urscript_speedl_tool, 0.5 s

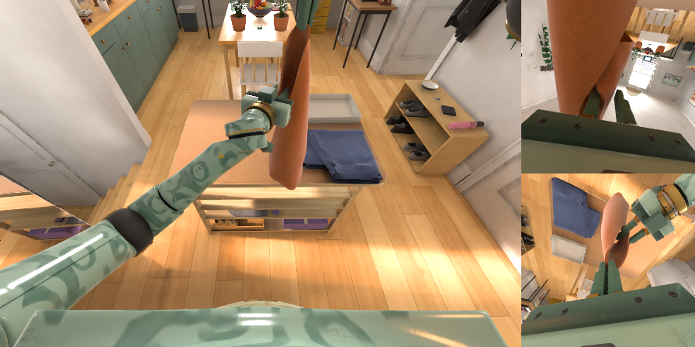R 87 141 485, 1 96 27, -82 17 -54, 3. L 50 299 497, 38 10 92, -93 1 38, 25. Base. Head 0 53. Camera 696, 0 80 61, 100 0 0

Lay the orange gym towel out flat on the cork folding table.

speedl(in_tool([0.000, 0.000, 0.000, 0.00, 0.00, 0.00]), a=5) # right
rq_move(241) # right
speedl(in_tool([0.050, 0.009, 0.010, 0.00, 0.00, 0.00]), a=5) # left
rq_move(198) # left
set_base([0.000, 0.000, 0.000])
set_head([0.00, 0.00])
